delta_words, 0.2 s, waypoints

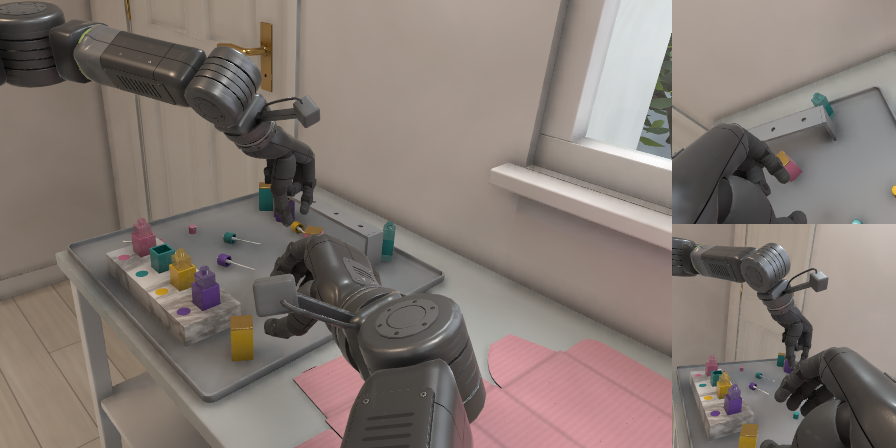R -40 314 460, -54 70 47, 10 -50 86, 36, tips 15 21 124, 21 72 125, 4 72 125, -12 73 122, -28 75 109. L -41 342 729, 10 99 -4, -48 1 -88, 16, tips 16 -25 124, 15 -70 125, 6 -43 74, -10 -40 66, -21 -39 59. Base. Camera 472, 2 44 90, 100 -5 0

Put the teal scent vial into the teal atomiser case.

R right 0 open 1t500500500i500500500m500500500r500500500l500500500 L right 42 up 1 away 36 tipnear 3 ccw 7 tipright 8 open 1t500500500i500501500m500500500r500500500l501500499 B500500500
